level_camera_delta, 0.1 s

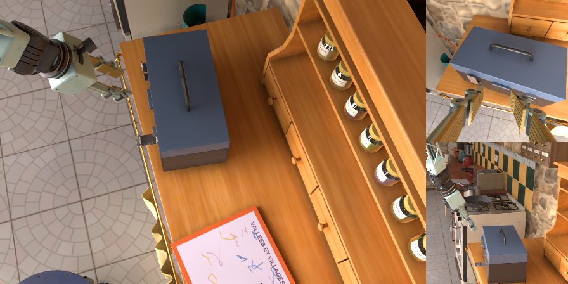R -223 1083 623, 43 86 26, 39 8 -92, 60. Camera 1358, 4 92 38, 100 -4 0

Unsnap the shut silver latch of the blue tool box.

R487529553498509487500
